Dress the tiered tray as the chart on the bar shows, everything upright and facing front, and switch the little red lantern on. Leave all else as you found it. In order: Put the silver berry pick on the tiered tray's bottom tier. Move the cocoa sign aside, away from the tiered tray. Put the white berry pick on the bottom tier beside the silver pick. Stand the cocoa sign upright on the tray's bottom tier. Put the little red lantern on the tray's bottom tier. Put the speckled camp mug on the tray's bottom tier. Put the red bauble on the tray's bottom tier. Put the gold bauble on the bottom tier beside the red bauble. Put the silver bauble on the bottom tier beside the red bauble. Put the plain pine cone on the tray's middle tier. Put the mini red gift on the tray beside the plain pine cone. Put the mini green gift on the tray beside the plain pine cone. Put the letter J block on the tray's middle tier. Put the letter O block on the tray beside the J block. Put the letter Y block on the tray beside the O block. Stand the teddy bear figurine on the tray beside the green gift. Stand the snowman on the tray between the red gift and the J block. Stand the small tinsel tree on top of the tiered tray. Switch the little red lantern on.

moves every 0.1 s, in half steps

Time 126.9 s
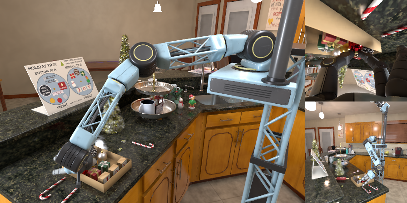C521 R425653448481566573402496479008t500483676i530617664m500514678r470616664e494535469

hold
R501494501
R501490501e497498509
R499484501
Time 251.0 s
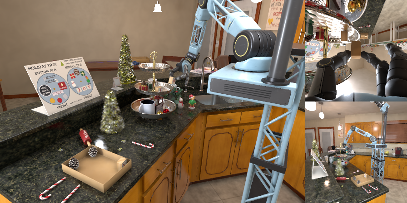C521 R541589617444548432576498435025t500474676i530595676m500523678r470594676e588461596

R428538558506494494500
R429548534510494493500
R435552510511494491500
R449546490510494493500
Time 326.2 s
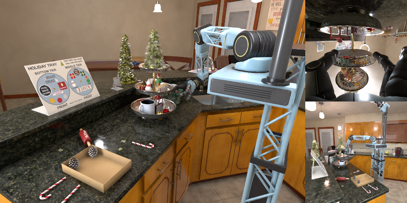C521 R550625642416525452549497413102t500436676i530625657m500562678r470625657e587514611

R515494517t500499500m500501500
R516494518503500500500t500496500m500504500
R520492522t500494500m500506500
R533488535t500490500m500510500e548502510
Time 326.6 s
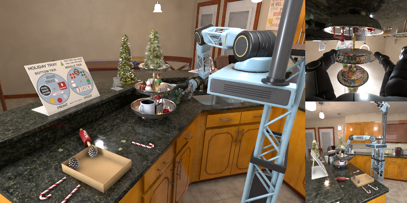C521 R554624646416525452549498413112t500432676i530625657m500567678r470625657e590515611

R545484548503500500500e565504513
R552482552
R542486543
R520492525
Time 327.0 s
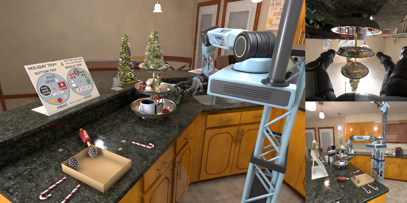C521 R563621656416526452549499413124t500426676i530625657m500573678r470625657e601517613

R506498508
hold
hold
hold
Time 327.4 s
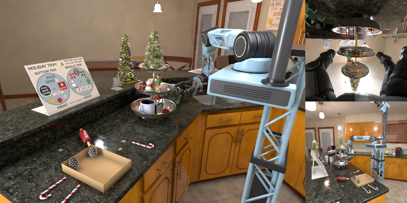C521 R563621656416526453549499413124t500425676i530625657m500573678r470625657e602517614

hold
hold
hold
hold
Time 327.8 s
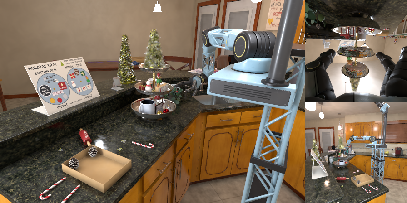C521 R563621656416526453549499413124t500425676i530625657m500573678r470625657e602517614

hold
hold
hold
hold
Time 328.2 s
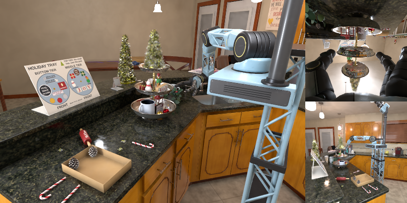C521 R563621656416526453549499413124t500425676i530625657m500573678r470625657e602517614

done
